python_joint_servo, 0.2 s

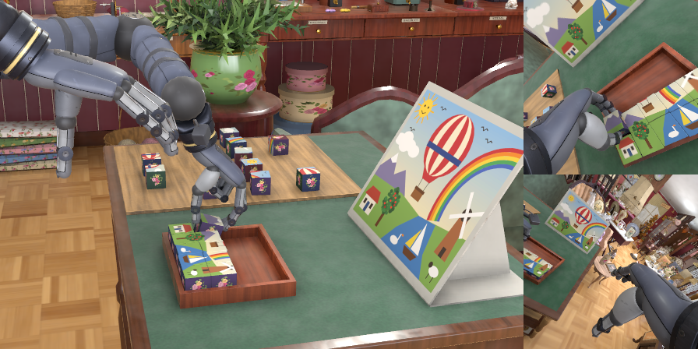R joints 77 60 -39 134 74 -92 47, 444 -195 313, 20 6 -98, 93 32 21, 96, tips 15 -12 123, 21 106 124, 4 106 125, -13 107 122, -28 104 102. L joints 88 51 -99 115 64 -81 88, 489 210 59, -27 -8 -96, -90 -34 28, 36, tips 15 -20 124, 23 -70 126, 6 -71 125, -10 -42 56, -22 -42 51. Torso joints 596. Camera 670 -951 578, -8 93 -35, 100 9 2
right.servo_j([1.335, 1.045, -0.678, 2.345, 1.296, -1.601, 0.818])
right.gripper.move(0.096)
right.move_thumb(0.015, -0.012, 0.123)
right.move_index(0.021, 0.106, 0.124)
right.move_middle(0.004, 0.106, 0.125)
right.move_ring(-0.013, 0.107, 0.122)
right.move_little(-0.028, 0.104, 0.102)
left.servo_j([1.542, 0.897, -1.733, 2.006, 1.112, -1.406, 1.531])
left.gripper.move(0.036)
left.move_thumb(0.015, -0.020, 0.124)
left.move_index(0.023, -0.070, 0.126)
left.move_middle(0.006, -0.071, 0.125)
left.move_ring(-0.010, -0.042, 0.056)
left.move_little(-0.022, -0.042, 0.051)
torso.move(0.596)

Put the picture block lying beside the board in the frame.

left.servo_j([1.528, 0.897, -1.739, 2.008, 1.095, -1.398, 1.541])
left.gripper.move(0.021)
left.move_thumb(0.016, -0.030, 0.123)
left.move_index(0.023, -0.063, 0.125)
left.move_middle(0.006, -0.065, 0.124)
left.move_ring(-0.011, -0.042, 0.056)
left.move_little(-0.021, -0.042, 0.051)
